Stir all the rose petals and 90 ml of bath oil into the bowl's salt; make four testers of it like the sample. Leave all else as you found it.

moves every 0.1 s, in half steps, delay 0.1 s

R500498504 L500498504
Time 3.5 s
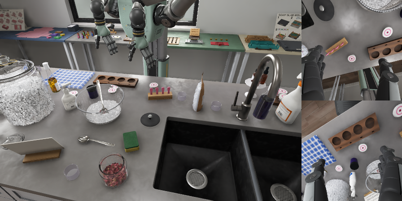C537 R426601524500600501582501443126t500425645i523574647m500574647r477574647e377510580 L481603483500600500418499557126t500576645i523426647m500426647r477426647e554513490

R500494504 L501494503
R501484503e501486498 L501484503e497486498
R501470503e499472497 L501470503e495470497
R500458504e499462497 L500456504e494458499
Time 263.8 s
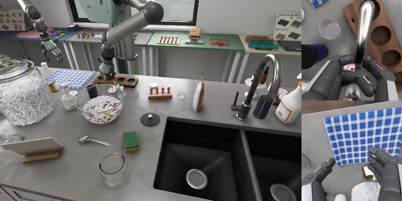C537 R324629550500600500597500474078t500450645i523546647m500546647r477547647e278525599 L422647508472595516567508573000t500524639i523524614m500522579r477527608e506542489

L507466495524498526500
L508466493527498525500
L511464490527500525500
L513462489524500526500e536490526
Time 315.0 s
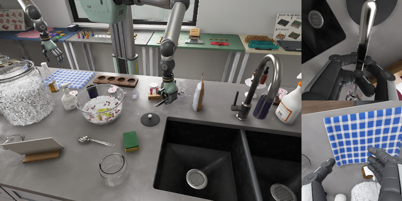C537 R324629549500600500597500474078t500450645i523546647m500546647r477547647e279525599 L523652448507599488430513570000t500524639i523525613m500521579r477528608e536537514

hold
hold
hold
hold
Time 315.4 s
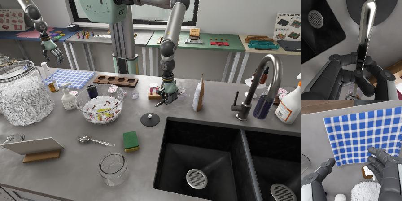C537 R324629549500600500597500474078t500450645i523546647m500546647r477547647e279525599 L523652448507599488430513570000t500524639i523525613m500521579r477528608e536537514

L496494502498500503500
L495490501493500508500
L494484503486498515500
L493478505481498521500
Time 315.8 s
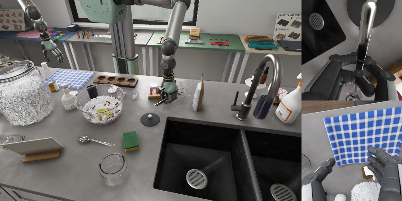C537 R324629549500600500597500474078t500450645i523546647m500546647r477547647e279525599 L522651448501598483429513569000t500524639i523525613m500521579r477528608e539536518

L494472506477500524500
L496468507473500526500
L500466507475500527500
L504464509475500527500
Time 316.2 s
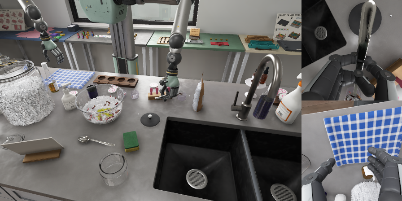C537 R324629549500600500597500474078t500450645i523546647m500546647r477547647e278525599 L521645448486593467426512567000t500524639i523525613m500521579r477528608e545534529

L507462511475500527500
L511460513473500526500
L512462516473500526500e518502564
L513462517476500525500
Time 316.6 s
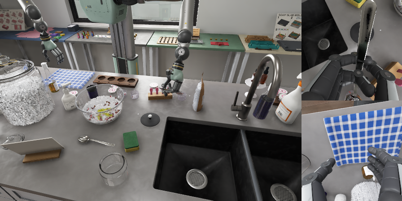C537 R324629549500600500597500474078t500450645i523546647m500546647r477547647e279526599 L523636450467578448424511564000t500524639i523525613m500521579r477528608e552531547

L515462518475500527500
L518464520475500527500
L520468521476500525500
L522468522474500524500
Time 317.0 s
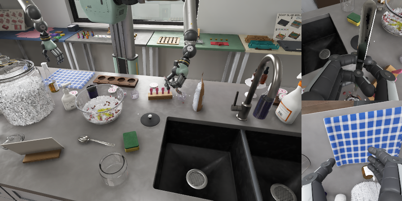C537 R324629549500600500597500474078t500450645i523546647m500546647r477547647e279526599 L527628454453559435422508563000t500524639i523525613m500521579r477528608e553534559

L525470524473500526500
L526472527475500527500e496558558
L524474526476500525500e492566558
L523480525478500522500e487568550
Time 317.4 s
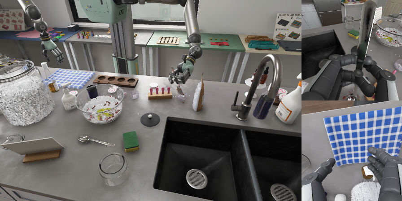C537 R324629549500600500597500474078t500450645i523546647m500546647r477547647e279525599 L532622459444536425421504561000t500524639i523525613m500521579r477528608e553544571

L517486519484500516500e487552539
L511490513489500510500e490536522
L505494507495500504500
L500496504499500502500
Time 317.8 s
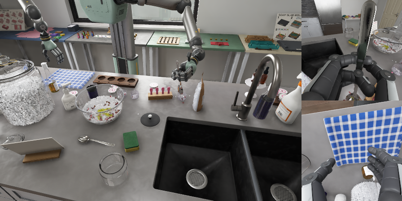C537 R324629549500600500597500474078t500450645i523546647m500546647r477547647e279525599 L535621462441524423421503561000t500524639i523525613m500521579r477528608e551553577

hold
hold
hold
L499498502
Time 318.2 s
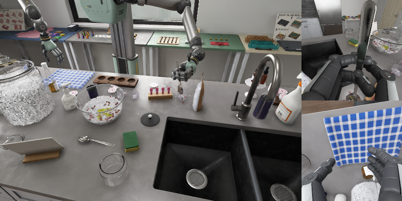C537 R324629549500600500597500474078t500450645i523546647m500546647r477547647e279525599 L535620462441524423421503561000t500524639i523525613m500521579r477528608e550553577

L499498502
hold
hold
hold
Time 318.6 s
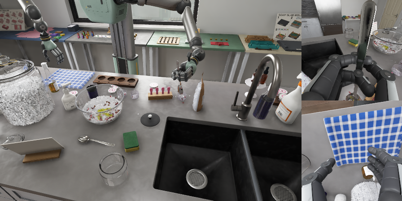C537 R324629549500600500597500474078t500450645i523546647m500546647r477547647e279525599 L535621462441524423421503561000t500524639i523525613m500521579r477528608e550553577

hold
hold
hold
hold
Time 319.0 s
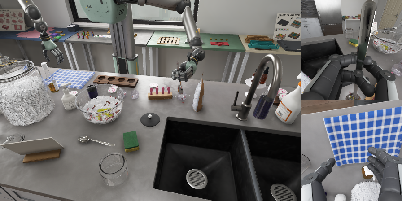C537 R324629549500600500597500474078t500450645i523546647m500546647r477547647e279525599 L535621462441524423421503561000t500524639i523525613m500521579r477528608e550553577

L498488503
L498476503e500494512
L498458503e500490521
L498442503500504500500
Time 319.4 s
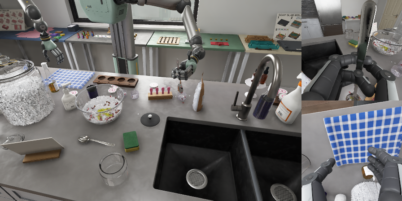C537 R324629549500600500597500474078t500450645i523546647m500546647r477547647e279525599 L535616462441524422421503561000t500524639i523525613m500521579r477528608e550552579

L494420506500516500500
L488404509500526500500
L477406507500530500500
L462416501500532500500
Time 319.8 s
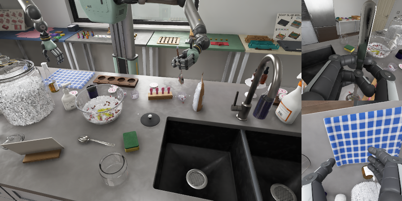C537 R324629549500600500597500474078t500450645i523546647m500546647r477547647e279525598 L532597463430524433432503573000t500524639i523525613m500521579r477528608e553540578

L432446493500530500500
L406480487500524500500
L394496482500522500500
L390496482500522500500
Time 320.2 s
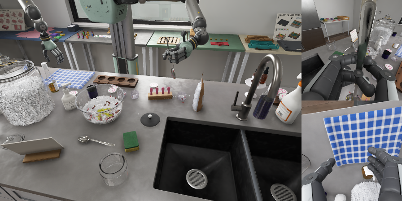C537 R324629549500600500597500474078t500450645i523546647m500546647r477547647e279525599 L513590460418525448448503585000t500524639i523525613m500521579r477528608e554536570

L393496484500520500500
L393496484500520500500
L392496483500522500500
L392496483500522500500
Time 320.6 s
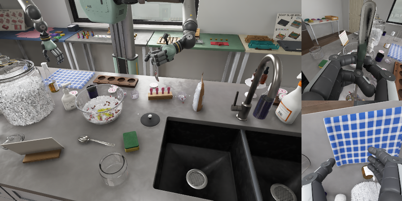C537 R324629549500600500597500474078t500450645i523546647m500546647r477547647e279525599 L490590455411525462462503592000t500524639i523525613m500521579r477528608e553536557

L392496483500522500500
L396496483498522499500
L392496483498522499500
L392496483500520500500
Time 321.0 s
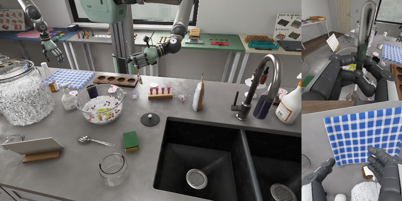C537 R324629549500600500597500474078t500450645i523546647m500546647r477547647e279525599 L466590451406524478478504598000t500524639i523525613m500521579r477528608e549536539

L392496486500520500500
L391496485500522500500
L392496483500522500500
L393500484501522498500
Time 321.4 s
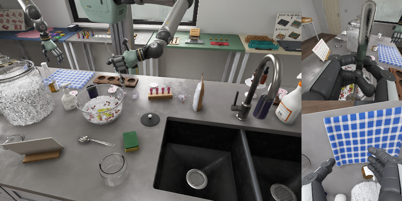C537 R324629549500600500597500474078t500450645i523546647m500546647r477547647e279525599 L442589446403524494495503600000t500524639i523525613m500521579r477528608e540535519

L398520492501520498500
L406542498498520499500
L411558501498518499500
L413564502500518500500e419548436
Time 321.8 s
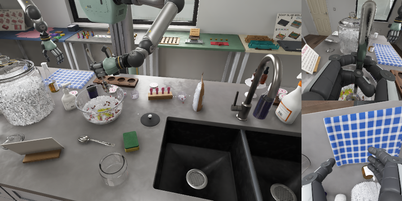C537 R324629549500600500597500474078t500450645i523546647m500546647r477547647e279525599 L421598444404525510511503599000t500524639i523525613m500521579r477528608e524537501

L415566503500518500500
L421568505500516500500
L435566504498512499500
L456570504499508497500
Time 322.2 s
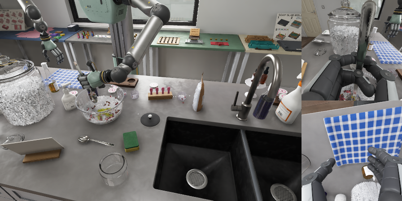C537 R323629549500600500597500474078t500450645i523546647m500546647r477547647e279525599 L403614444406526522523503597000t500524639i523525613m500521579r477528608e506549490

L478568506497504494500
L494564503494502490500
L511548490491500481500
L521534480488500470500
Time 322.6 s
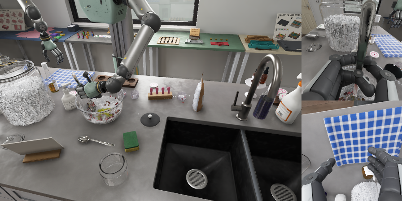C537 R324629550500600500597500474078t500450645i523546647m500546647r477547647e278525599 L401628444409534523526505596000t500524639i523525613m500521579r477528608e498554488

L519524479485500466500
L512524484484500463500e481462484
L509526489484500463500
L507526492485500466500
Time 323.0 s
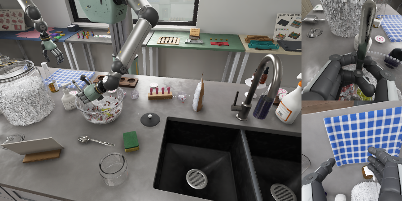C537 R323629549500600500597500474078t500450645i523546647m500546647r477547647e278525599 L404635439421558518527508596000t500524639i523525613m500521579r477528608e495545485

L505516496492500479500
L502504501498500492500
L503498502499500497500
hold
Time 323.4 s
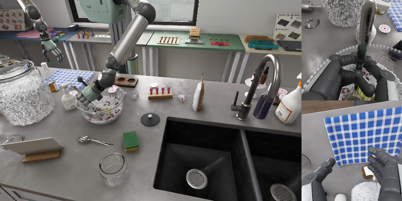C537 R323629549500600500597500474078t500450645i523546647m500546647r477547647e278525599 L405637438427566515528509596000t500524639i523525613m500521579r477528608e492543484

hold
L502514501493500484500
L506528501488500470500e475494492
L513528498485502466500e470488492
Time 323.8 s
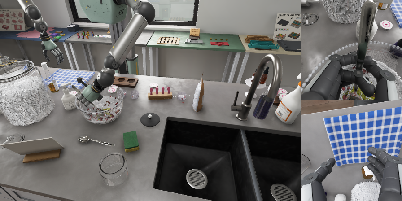C537 R324629549500600500597500474078t500450645i523546647m500546647r477547647e279525599 L406641438434575512529510595000t500524639i523525613m500521579r477528608e490541483

L521526496486502464500e467486492
L523512493483500465500e471484490
L523504493483500465500e470482492
L519492495486500464500e464484490
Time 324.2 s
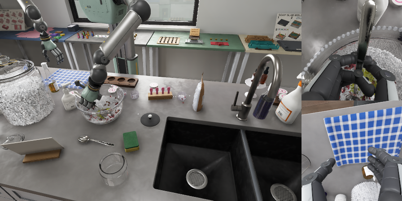C537 R323629549500600500597500474078t500450645i523546647m500546647r477547647e278525599 L411645436456590503532512594000t500524639i523525613m500521579r477528608e485538481

L513480498486500464500
L505466503484500463500
L496456507484502463500
L483442513487500467500
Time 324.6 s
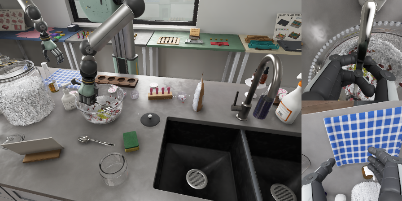C537 R324629549500600500597500474078t500450645i523546647m500546647r477547647e278525599 L412639436481598493536513593000t500524639i523525613m500521579r477528608e477531480

L475430523488498472500
L496434530490494478500
L530448536494486483500
L569468533497478489500e544490505
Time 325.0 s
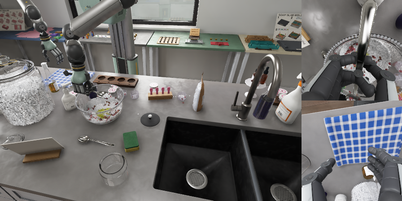C537 R323629550500600500597500474078t500450645i523546647m500546647r477547647e278525599 L412627441499599486532513594000t500524639i523525613m500521579r477528608e473522480

L594482525498472492500e568504507
L608494514500466496500e575508511
L606498504501466498500e576504517
L608498501500464500500e576502521
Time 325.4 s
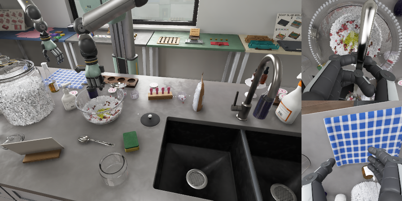C537 R324629549500600500597500474078t500450645i523546647m500546647r477547647e278525599 L434625445505599486510513599000t500524639i523525613m500521579r477528608e490522483

L610496502498464499500e574504525
L609496504499466497500e572506528
L610498502501466498500e568508530
L610498502500466500500e568510535
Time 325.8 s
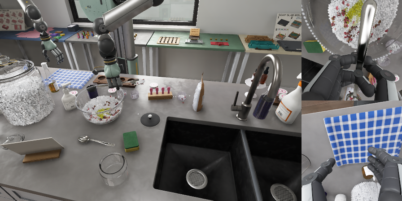C537 R323629550500600500597500474078t500450645i523546647m500546647r477547647e278525599 L459625445509599488483513598000t500524639i523525613m500521579r477528608e508524490

L609498504500468500500e564512537
L610498506501468498500e560508540
L607496507499468497500
L607496507499470497500
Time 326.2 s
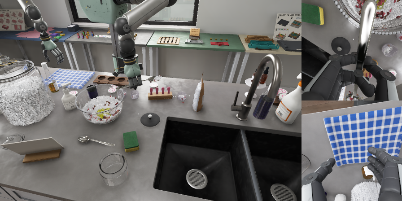C537 R324629549500600500597500474078t500450645i523546647m500546647r477547647e278525599 L480625445511599491462513592000t500524639i523525613m500521579r477528608e519525497

L606496509498472499500
L606502509500472500500
L607510511501470498500
L606518513501472498500
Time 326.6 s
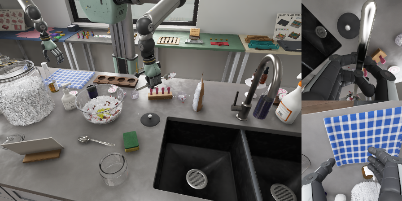C537 R324629549500600500597500474078t500450645i523546647m500546647r477547647e278525599 L507626447513599494440513579000t500524639i523525613m500521579r477528608e533530510

L597526513498476499500
L564556510496482502500
L524584507493492508500
L502592504490498508500
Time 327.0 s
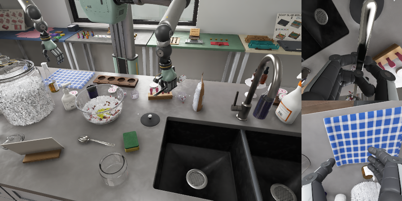C537 R324629549500600500597500474078t500450645i523546647m500546647r477547647e278525599 L522639449511599493430513570000t500524639i523525613m500521579r477528608e537534515

L496582502490500508500
L495558504
L497530505496502502500
hold
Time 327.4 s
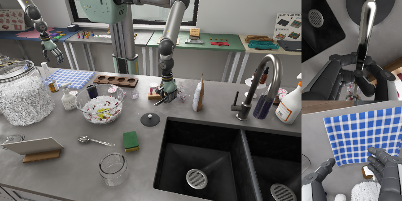C537 R324629549500600500597500474078t500450645i523546647m500546647r477547647e278525599 L522652449507599489430513570000t500524639i523525613m500521579r477528608e536536513

L498500503499500502500
hold
hold
hold
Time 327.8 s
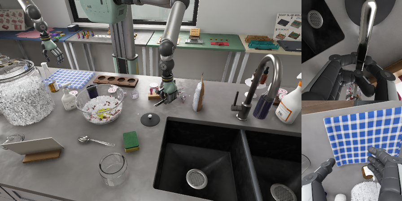C537 R324629549500600500597500474078t500450645i523546647m500546647r477547647e278525599 L522653449507599488430513570000t500524639i523525613m500521579r477528608e536536513

L498496503
hold
L498494503499500502500
L497492501495500504500
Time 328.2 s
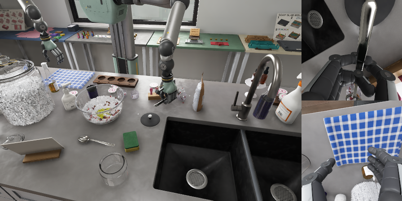C537 R324629549500600500597500474078t500450645i523546647m500546647r477547647e279525599 L521652449506599488430513570000t500524639i523525613m500521579r477528608e536536514

L496488502489500510500
L495482504483500518500
L497476505477500524500
L499472506476500525500e540496570
